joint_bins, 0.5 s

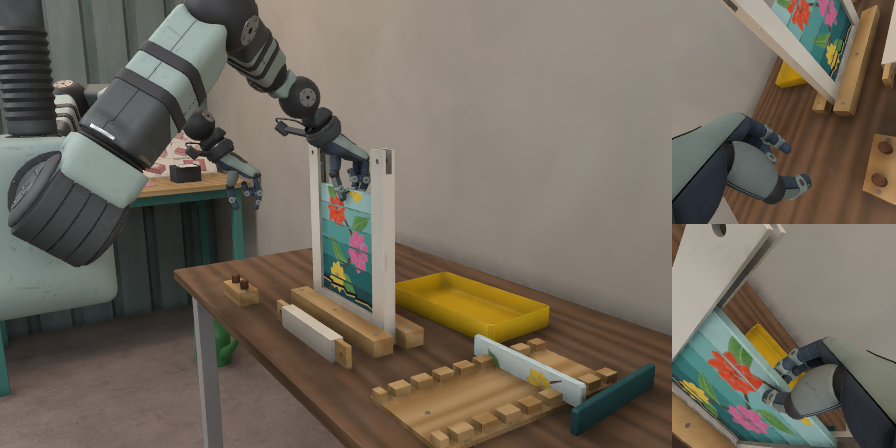R joints 141 -2 52 87 52 -16 -1, 555 4 250, 1 -1 -100, 100 0 1, 10, tips 12 28 105, 20 50 105, 5 51 105, -9 34 55. L joints 160 65 31 117 49 -14 -68, 463 294 198, -1 0 -100, -87 50 1, 18, tips 13 -18 104, 13 -61 105, 5 -36 62, -8 -34 55. Torso joints 596. Base. Camera 21 -910 422, 47 86 -21, 87 -49 -3

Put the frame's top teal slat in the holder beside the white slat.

128 128 128 129 128 129 129 0 129 135 126 127 124 127 128 125 127 128 128 127 128 128 128 128 128 128 128 58 128 128 128 128 128 128 128 128 128 128 128 128 128 128 128 128
